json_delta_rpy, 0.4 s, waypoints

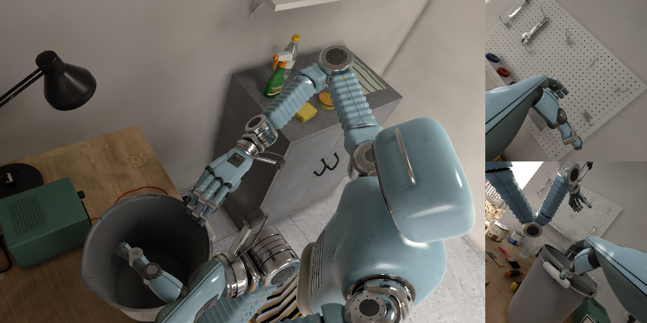R 390 -34 280, 15 43 -89, 33 83 45, 56, tips 16 81 126, 25 155 127, 7 151 127, -11 155 122, -29 156 103. L 489 309 584, 99 -16 -2, -16 -98 -10, 108, tips 16 -23 126, 25 -155 127, 7 -155 127, -11 -156 122, -28 -156 103. Camera 380 428 1048, -3 -64 -77, -96 -20 20

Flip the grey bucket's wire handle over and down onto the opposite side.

{"right": {"position": {"x": 10.1, "y": 10.0, "z": -44.5}, "rotation": {"roll": 0.0, "pitch": -0.1, "yaw": -0.2}, "thumb": {"thumb_x": -0.1, "thumb_y": 0.3, "thumb_z": 0.2}, "middle": {"middle_x": 0.0, "middle_y": -0.2, "middle_z": 0.0}, "ring": {"ring_x": 0.0, "ring_y": -0.1, "ring_z": 0.0}, "little": {"little_x": -0.5, "little_y": 1.6, "little_z": -1.7}}, "left": {"position": {"x": -1.3, "y": -0.8, "z": 0.4}, "rotation": {"roll": 0.0, "pitch": -0.1, "yaw": 0.0}}}
